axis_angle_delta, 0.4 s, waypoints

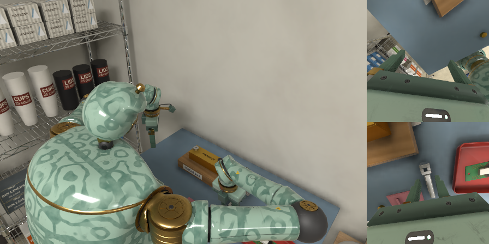R 408 -202 903, 16 0 -99, -1 -100 0, 36. L 428 216 1007, 1 0 -100, -74 -67 -1, 110. Base. Camera -195 -528 1714, 62 56 -55, 67 -74 -1

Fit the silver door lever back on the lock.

right position: 0.0 0.1 -3.5; rotation: -0.03 -0.63 0.78 0.4
left position: 0.0 0.0 0.0
base: 0.0 0.0 0.0
